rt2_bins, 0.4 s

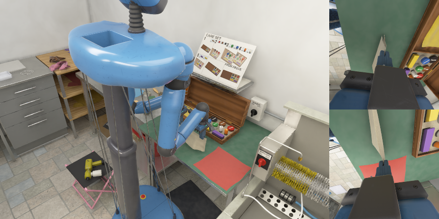R 342 -189 985, 12 0 -99, 99 0 12, 2. L 345 10 985, 12 0 -99, 99 0 12, 2. Base. Camera -585 -886 1949, 55 62 -56, 75 -66 0

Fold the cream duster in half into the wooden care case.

0 139 165 142 127 114 128 255 138 165 142 128 113 128 255 128 128 128
